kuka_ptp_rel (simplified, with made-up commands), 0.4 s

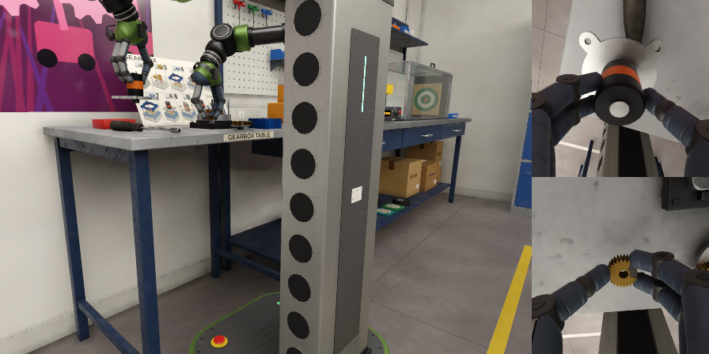R joints -36 -12 97 35 -64 116, 318 24 901, 0 -1 -100, 1 -100 1, 16, tips 0 -16 145, 12 16 146, -12 18 146. L joints 15 -15 115 40 -97 98, 376 225 996, 0 0 -100, 28 -96 0, 33, tips 0 26 145, 12 -23 146, -12 -24 146. Torso joints 827. Base. Camera -521 670 918, 67 -72 -20, -73 -68 1

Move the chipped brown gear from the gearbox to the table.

R: PTP_REL {A1 0.02, A2 0.83, A3 -4.54, A4 1.23, A5 2.97, A6 -2.55}
R: GRIP(1.4)
L: GRIP(18.0)
